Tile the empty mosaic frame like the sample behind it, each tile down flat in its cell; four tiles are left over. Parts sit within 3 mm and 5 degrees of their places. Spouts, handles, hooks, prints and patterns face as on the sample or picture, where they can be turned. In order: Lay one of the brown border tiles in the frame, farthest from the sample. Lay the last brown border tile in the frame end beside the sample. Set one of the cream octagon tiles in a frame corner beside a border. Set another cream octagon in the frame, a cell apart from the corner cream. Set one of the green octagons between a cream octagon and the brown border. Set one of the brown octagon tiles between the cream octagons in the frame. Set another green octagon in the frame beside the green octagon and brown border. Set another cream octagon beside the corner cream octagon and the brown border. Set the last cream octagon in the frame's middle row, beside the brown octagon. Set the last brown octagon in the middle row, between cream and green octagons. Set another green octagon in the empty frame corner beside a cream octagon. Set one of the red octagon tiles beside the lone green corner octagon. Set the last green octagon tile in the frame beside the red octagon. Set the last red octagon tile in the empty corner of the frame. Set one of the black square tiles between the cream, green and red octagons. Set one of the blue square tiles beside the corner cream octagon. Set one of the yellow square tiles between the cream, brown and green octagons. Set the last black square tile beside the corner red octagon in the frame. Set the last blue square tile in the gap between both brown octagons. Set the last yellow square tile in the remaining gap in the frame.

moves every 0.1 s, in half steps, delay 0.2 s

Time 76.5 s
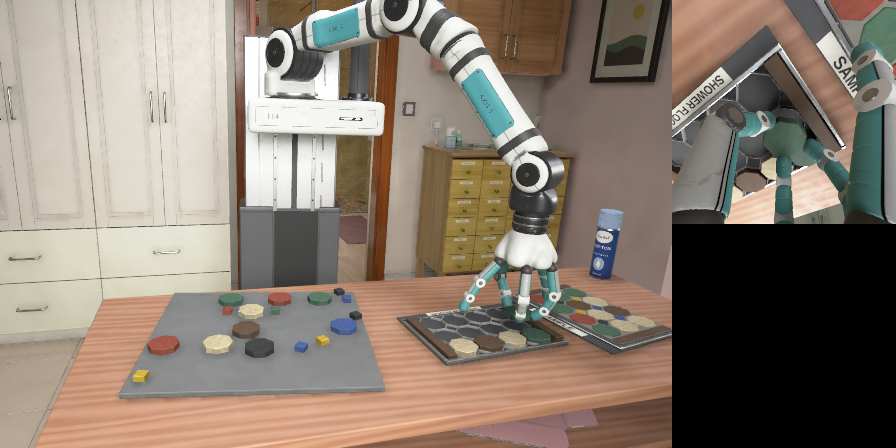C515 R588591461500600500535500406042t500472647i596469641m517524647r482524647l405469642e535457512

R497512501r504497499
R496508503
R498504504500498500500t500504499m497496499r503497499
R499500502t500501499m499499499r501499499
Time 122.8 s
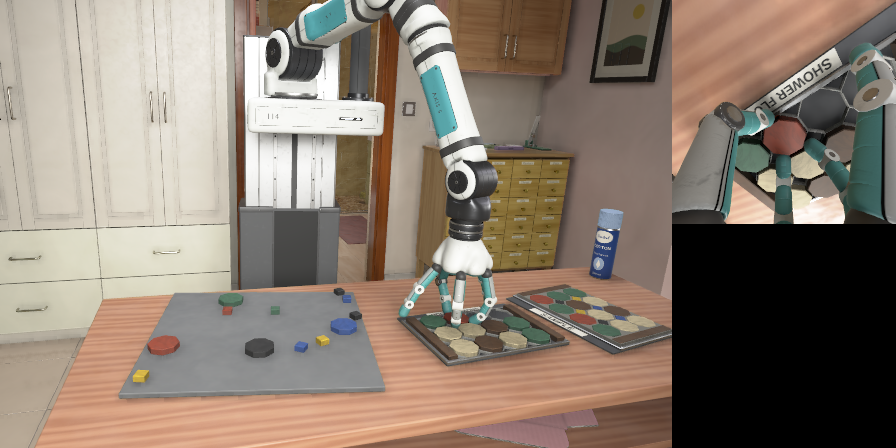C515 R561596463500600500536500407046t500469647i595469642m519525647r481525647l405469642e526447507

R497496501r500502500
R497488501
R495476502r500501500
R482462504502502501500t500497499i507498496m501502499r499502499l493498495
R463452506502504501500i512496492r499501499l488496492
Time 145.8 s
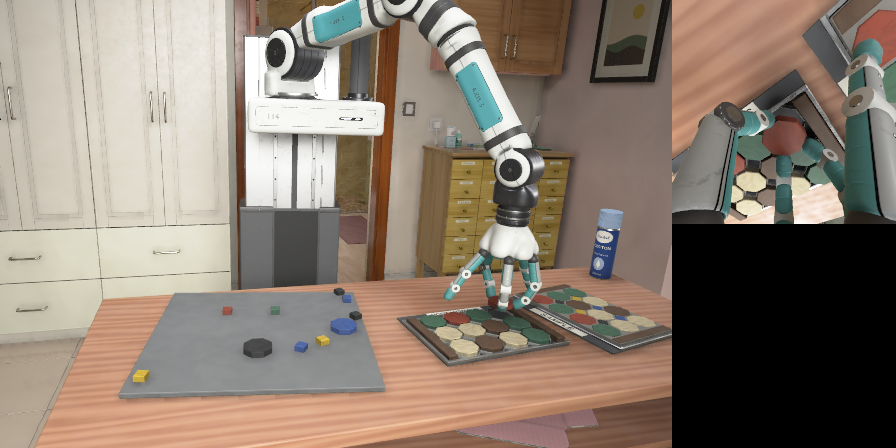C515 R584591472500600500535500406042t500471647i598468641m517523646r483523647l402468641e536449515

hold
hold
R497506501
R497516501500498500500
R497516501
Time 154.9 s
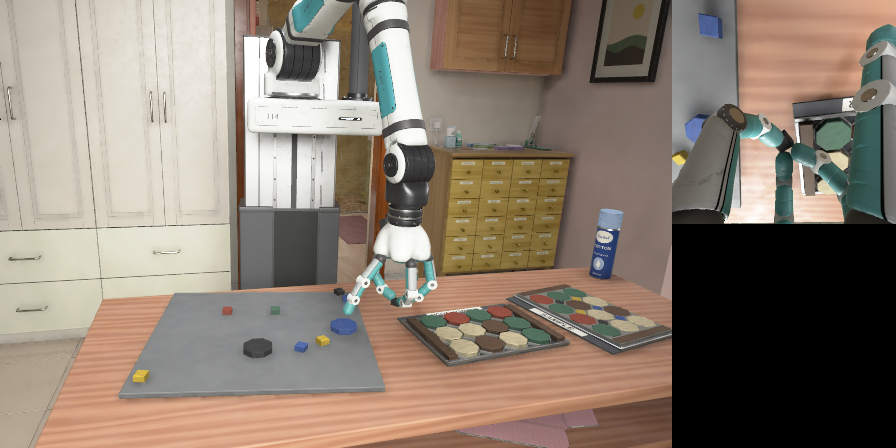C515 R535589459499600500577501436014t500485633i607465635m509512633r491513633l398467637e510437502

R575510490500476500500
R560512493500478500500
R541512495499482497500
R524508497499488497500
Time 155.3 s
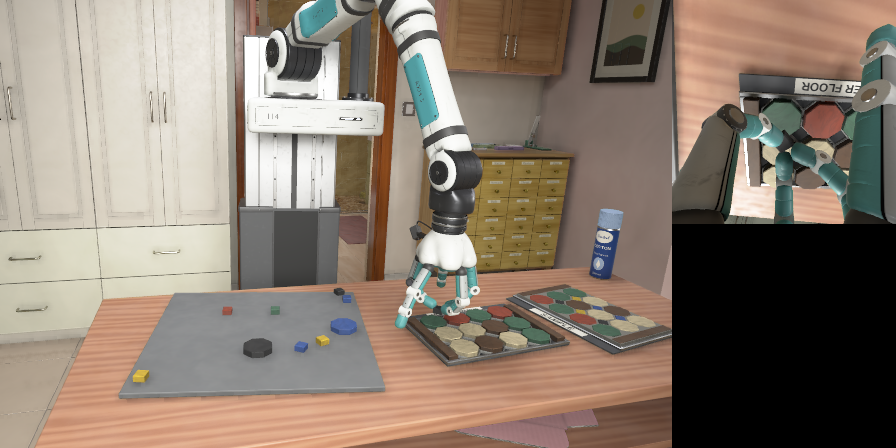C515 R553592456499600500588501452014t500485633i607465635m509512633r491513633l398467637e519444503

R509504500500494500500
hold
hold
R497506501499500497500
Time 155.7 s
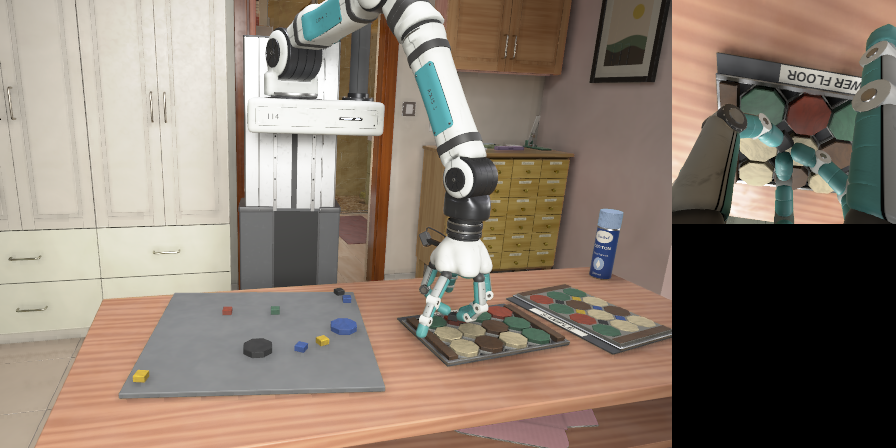C515 R558594455500600500591501459014t500485633i607465635m509512633r491513633l398467637e522448504

R497512501499498497500
R497514501
R497512501
R497508501
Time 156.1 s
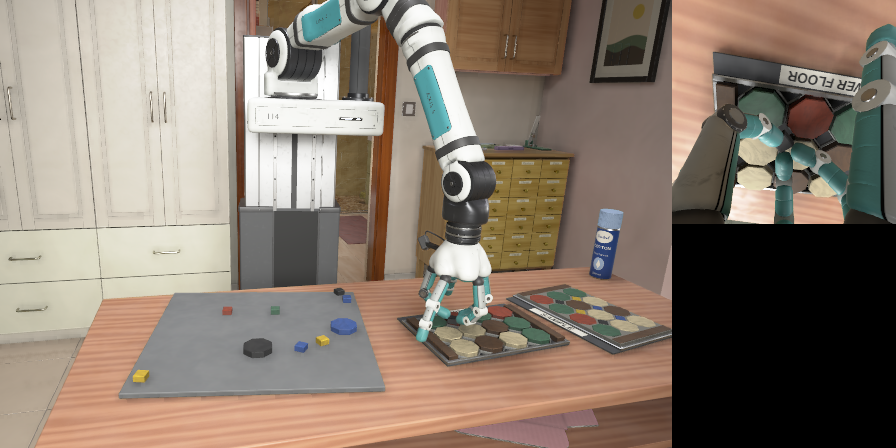C515 R558596455501600500591500459014t500485633i607465635m509512633r491513633l398467637e522449503

R497504501t500502498r500498499l500500501
Rt500501500m500499500r500499500l500500501
R498500504t500499500m500501500r500501500l501500500
Rm501501500r500501500l500500499
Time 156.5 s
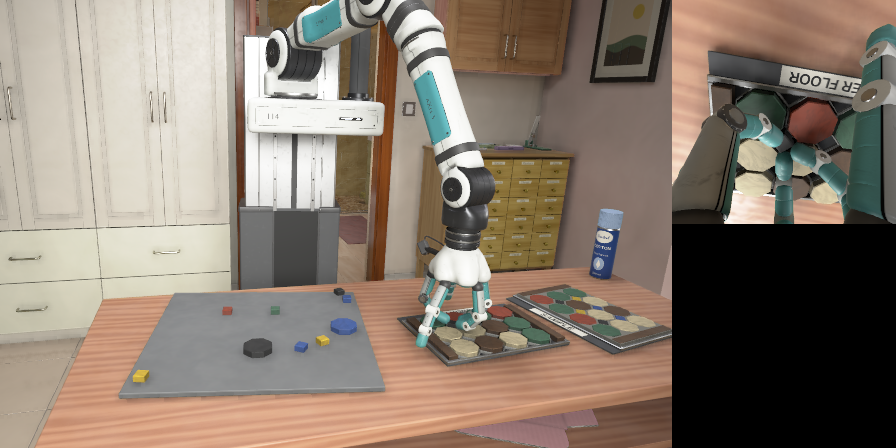C515 R558598455501600500591499459014t500485633i607465635m509512633r491512633l397466637e523451503

Rt500498500r499501500l500500499
Rt500498500m501502500r498502500l499500499
Rt500497500m502502500r498503500
Rr499502500
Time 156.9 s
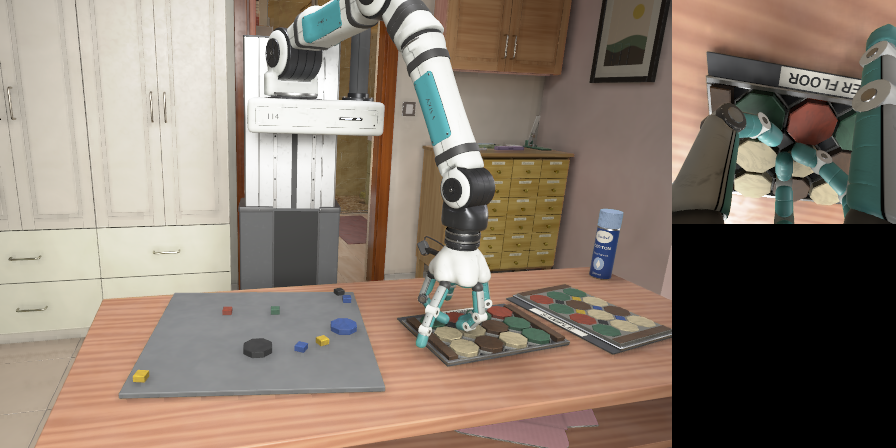C515 R558598455501600500591499459016t500483633i607465635m509513633r490513633l398467637e523451503

R497496501
R497486501
R496476500t500499500i502499498m501502500r499501500l496499497
R484462496t500497500i504499496m502503500r498502500l493498495
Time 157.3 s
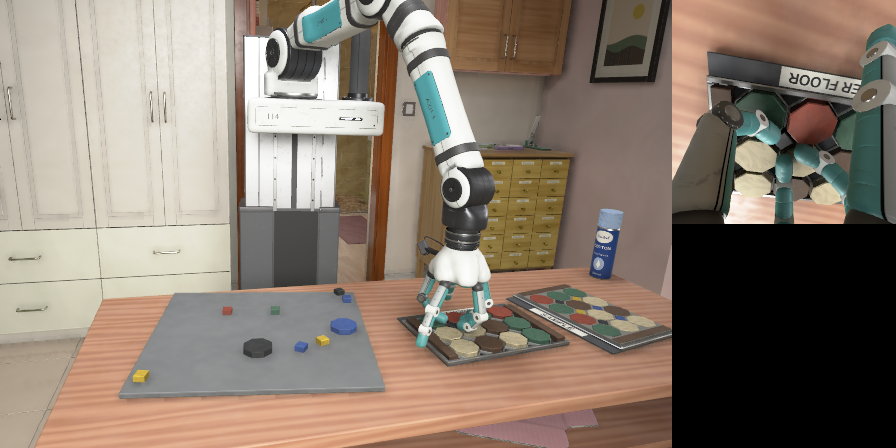C515 R558597455501600500591499459021t500481633i607465635m511515633r489515633l398467637e523451503

R467454490i504499496l492497494
R438458481500498500500l493498495
R416470472i506498495l496499497
R407484467500498500500l498499498
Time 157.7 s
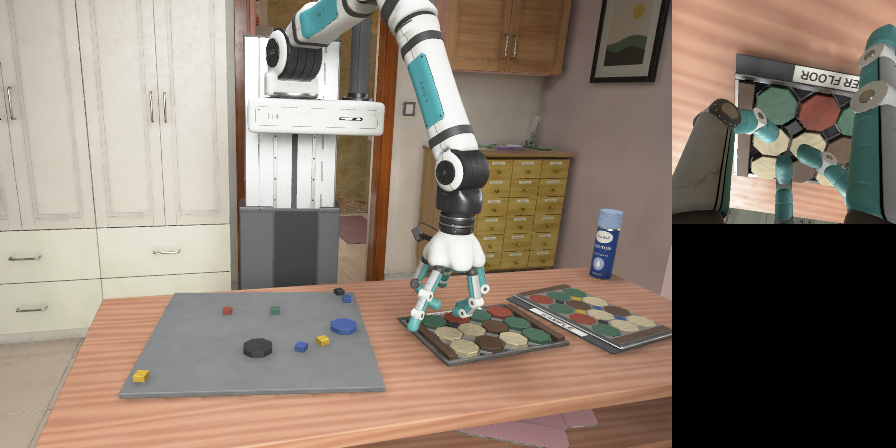C515 R553590453501600500592499460027t500478633i607465635m513517633r488517633l391464632e520445503

R405492466499498502500
R403498469499498502500l499500499
R404498468500498500500i503499497
R404498468500498500500
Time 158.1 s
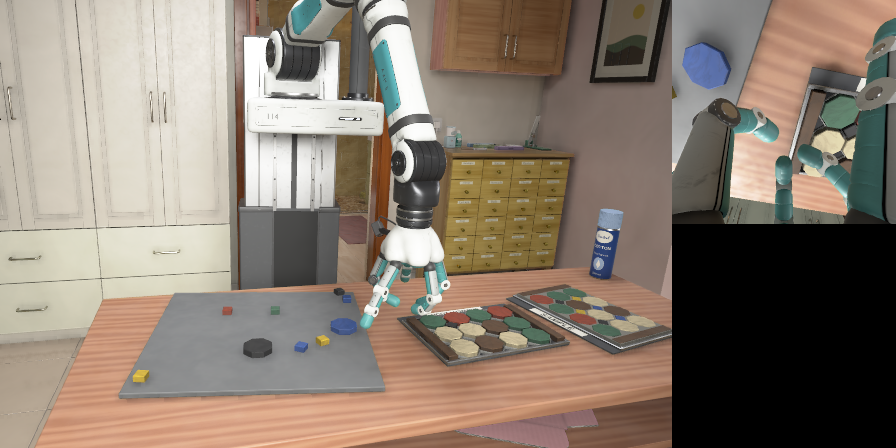C515 R533587446500600500592500461027t500478633i611464631m513518633r487517633l388463630e509440499

R404498468
R404500468499498502500
R406504469
R416506472500498500500
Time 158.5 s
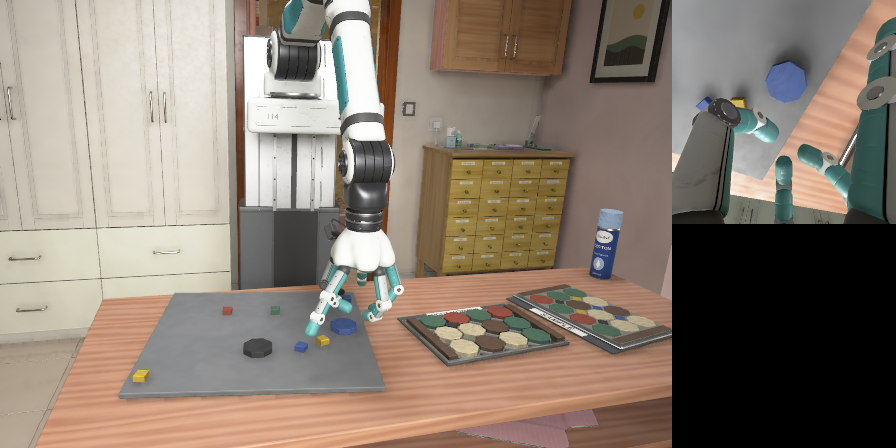C515 R509587437501600500593499463027t500478633i611464630m513518633r487517633l388464629e493440493

R429506476500496500500
R446506483
R464506488
R481502497
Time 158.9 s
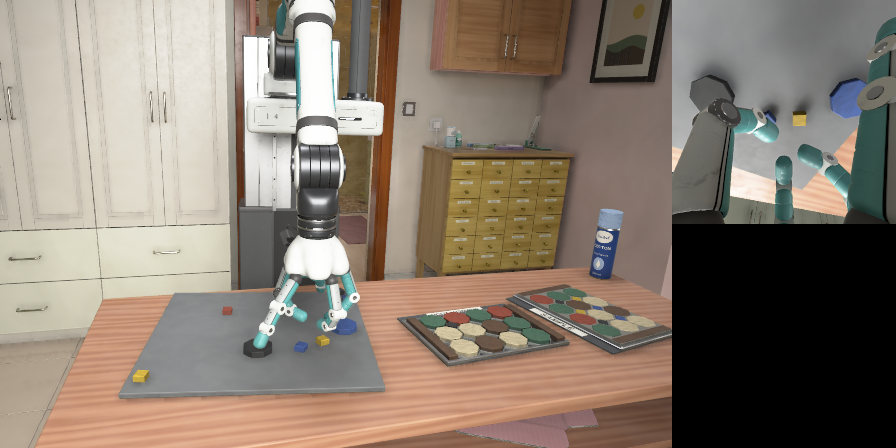C515 R494589432501600500594499465027t500478633i611464630m513518633r487517633l388464629e486442491

R495500502
R499498502
hold
R499502502
R499518502
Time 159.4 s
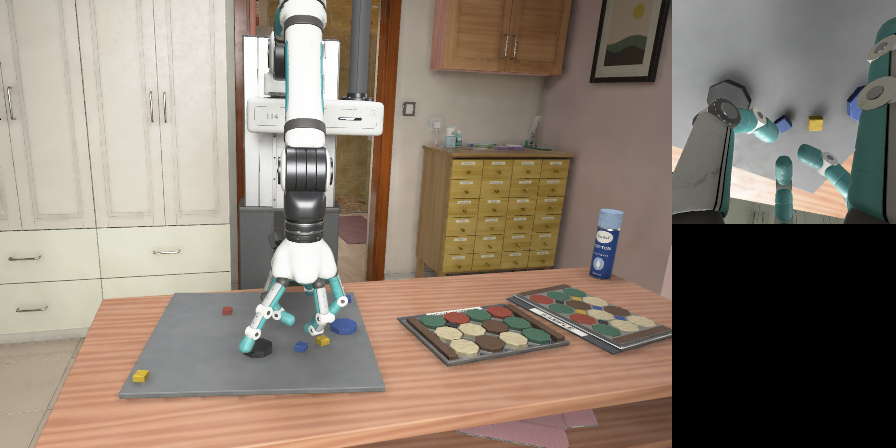C515 R491589431500600500594500465027t500478633i611464630m513518633r487517633l388464629e483444490

R499534502500498500500
R499534502
R499528502
R499516502
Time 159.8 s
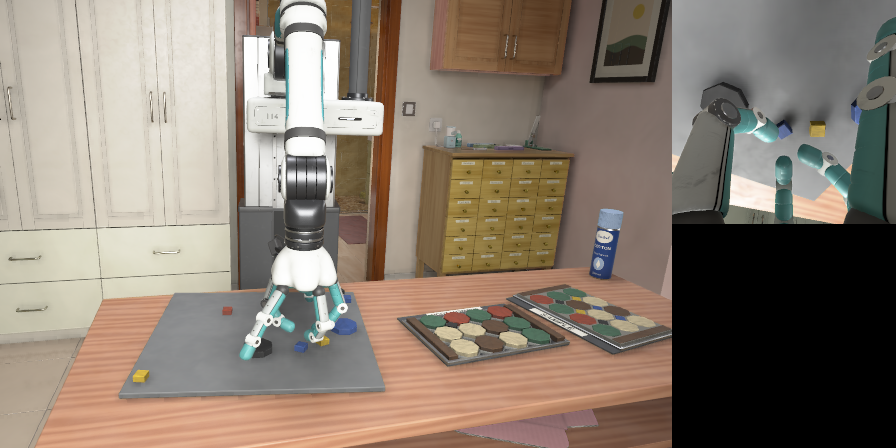C515 R491593431500600500594500465027t500478633i611464630m513518633r487517633l388464629e483447489

R499508502
R499502502
hold
Rt500502500i501500499m499498500r501498500
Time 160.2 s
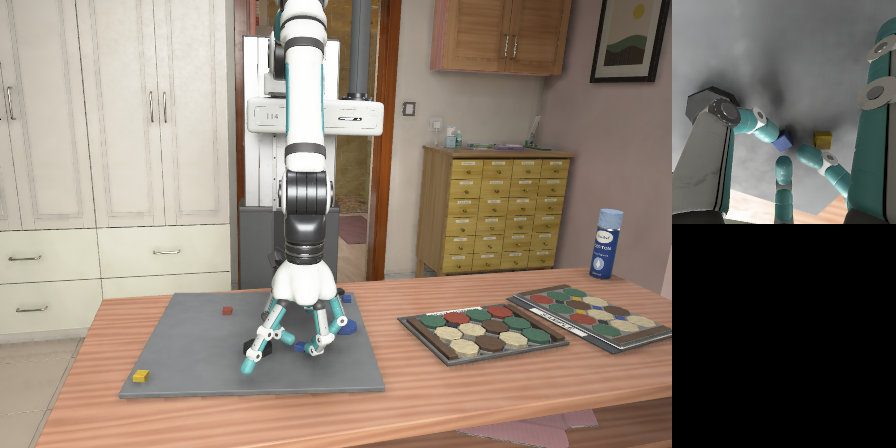C515 R491598431500600500594500466028t500478633i611464630m513518633r487517633l388464629e484451488

Rt500505500m497496500r503496500
Rt500505500m497496500r503496500
Rt500505500m497496500r503496500
Rt500505500m497495500r503496500
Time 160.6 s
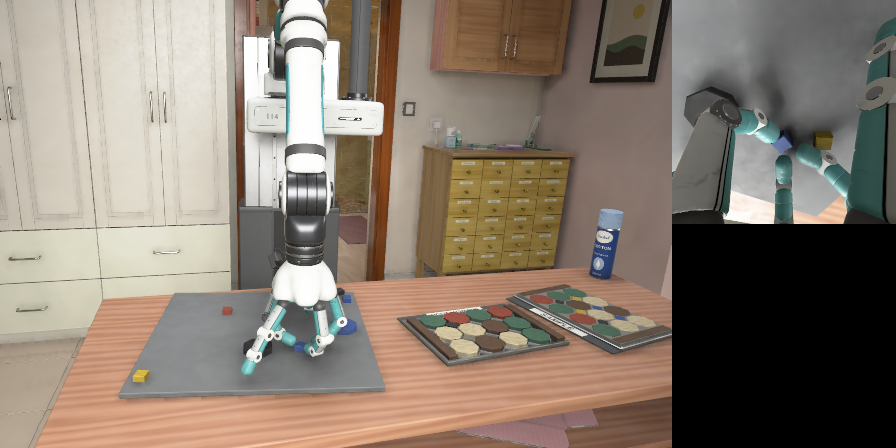C515 R491598431500600500594500466024t500480633i611464631m512516633r488516633l388464629e484451488

Rt500505500m497495500r503496500
Rt500501499m499499499r501499499
Rt500502497i501500499m498498497r502497497l502500502
Ri499500501l504501503
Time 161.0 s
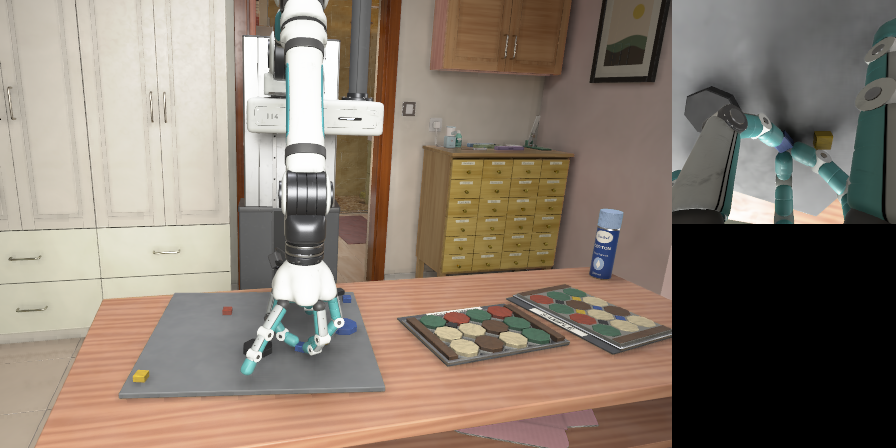C515 R491598431500600500594500466015t500485634i610464631m509512634r491513634l388464629e484451488

R499490502i498501502m499498498l505501504
R501476503i498501502r501498498l505502505
R518466505
R538462509500502500500i498500501m500499499l506502504
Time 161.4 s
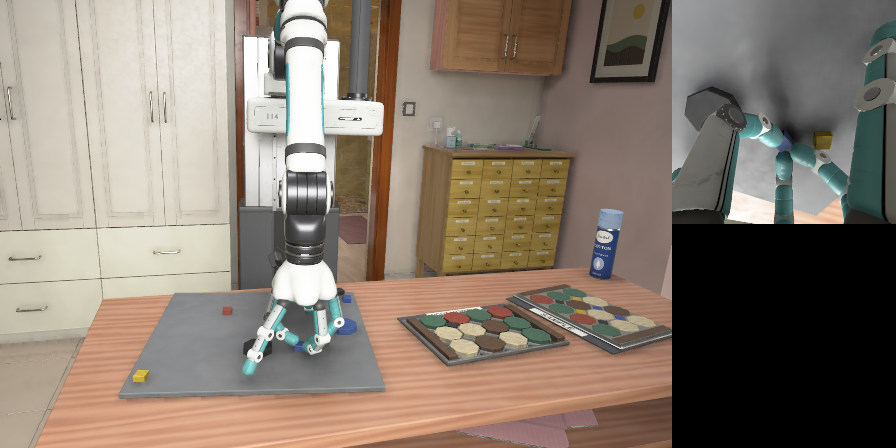C515 R491598431500600500594500466014t500484633i609465633m509512633r491512633l391465632e484450488

R565468514l501500501
R586478516500502500500l501500500
R597488517500504500500i497501502l502501501
R598494520i496502503l502501501
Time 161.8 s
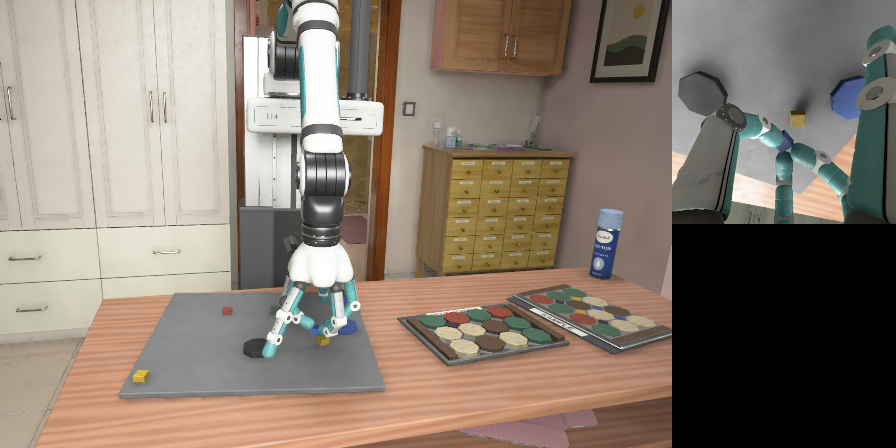C515 R500590433500600500594500465014t500484633i606465635m509512633r491512633l396466637e488444491

R598498520501502498500i496502503l502501502
R596498519501502498500
R596500519500502500500
R596500519498504499500
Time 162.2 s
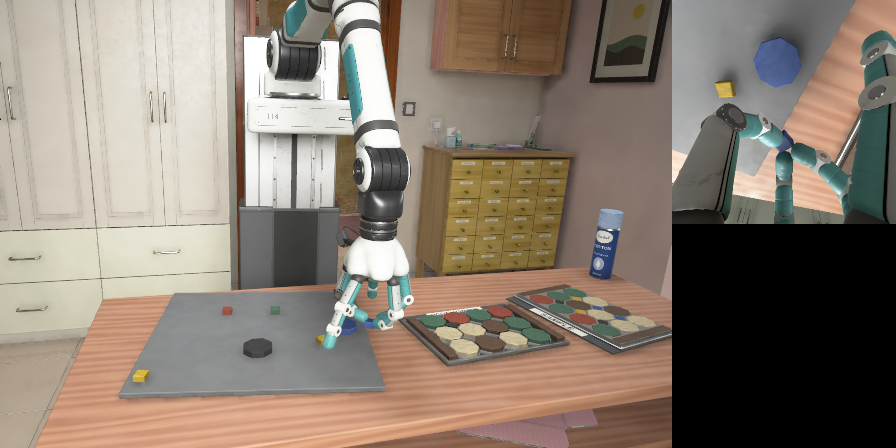C515 R522589436500600500593500463014t500484633i603467637m509512633r491512633l397467637e501445494

R596502519r500497498l499499499
R594506520501502498500
R584510517501502498500
R570512514
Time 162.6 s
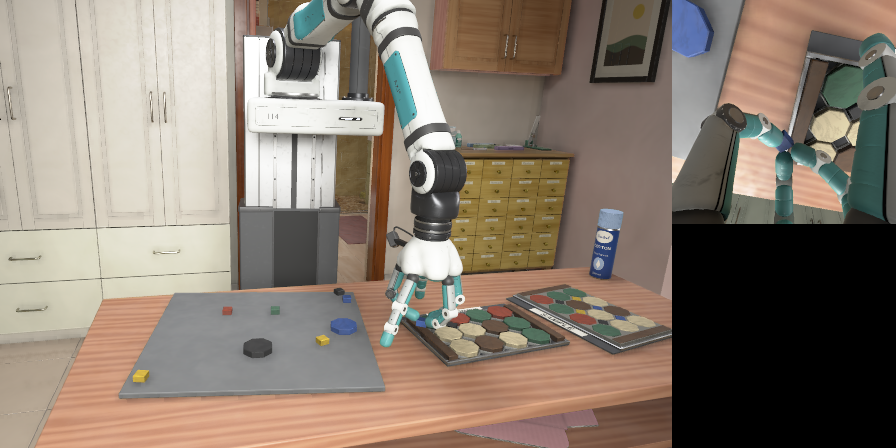C515 R544590440500600500592500461014t500484633i602467638m509512633r491512633l398467638e513448498

R551510511500502500500
R534508509
R515506506499502497500
hold
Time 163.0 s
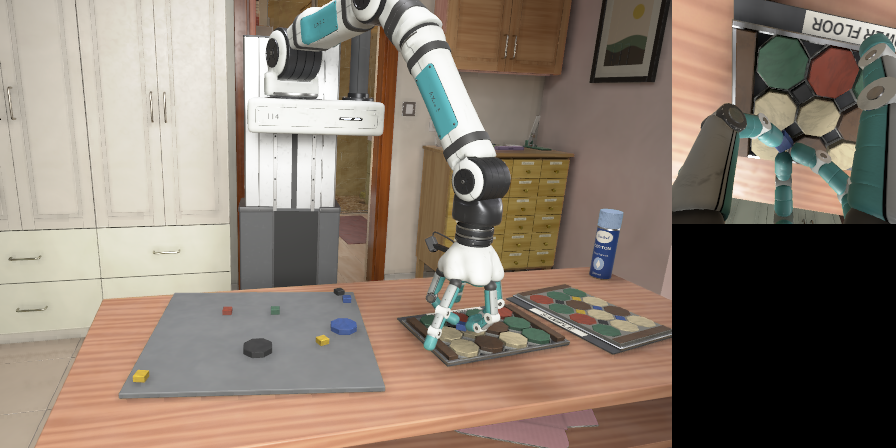C515 R561593444499600500591501459014t500484633i602467638m509512632r490512633l397466637e522456501

hold
hold
hold
hold
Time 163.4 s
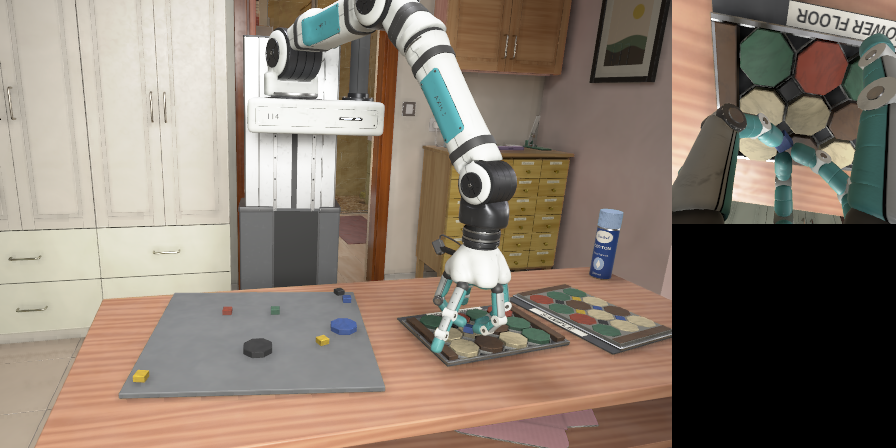C515 R562594444500600500591500458015t500484633i602467638m509512632r490512633l397466637e522456501

R497504501
R499512502500498500500
R498516504
R498514504
R497508501
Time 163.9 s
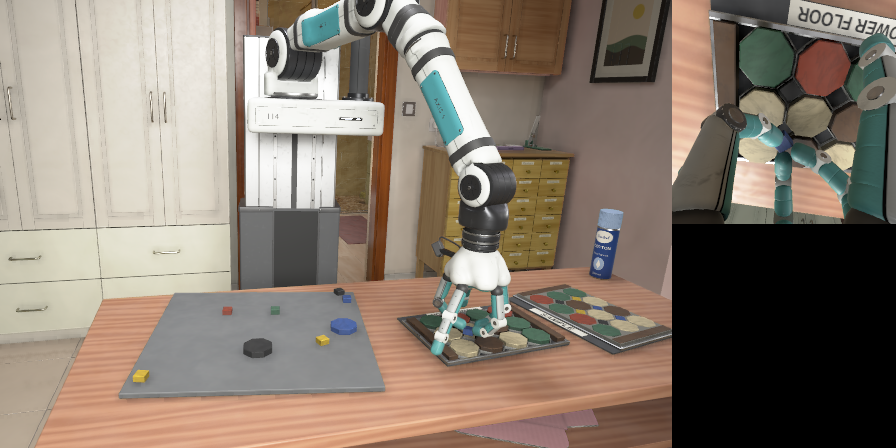C515 R562595444500600500591500459015t500484633i602467638m509512632r490512633l397466637e522457501

R498504499t500502499m500499500
Rt500501500r500499500
Rt500499500m500501500r500501500
Rm500501500r499501500
